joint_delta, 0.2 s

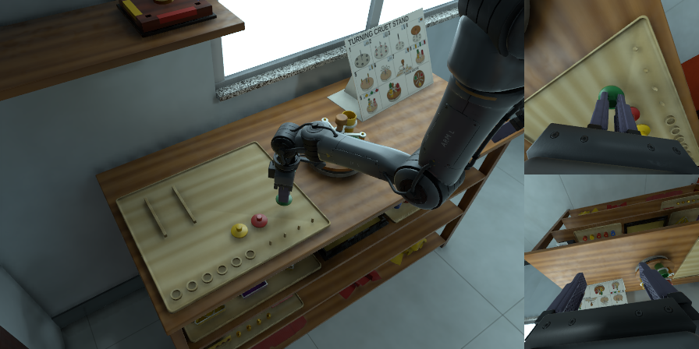R joints -35 19 -16 135 -12 -71 17, 287 -158 272, 40 14 -91, -34 94 0, 94. L joints 2 -6 30 77 26 -74 12, 361 408 71, 0 1 -100, -92 40 0, 16. Torso joints 696. Base. Camera -324 625 923, 67 -15 -73, -22 -98 0

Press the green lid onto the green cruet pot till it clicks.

L476511385555530449489485 B500500500
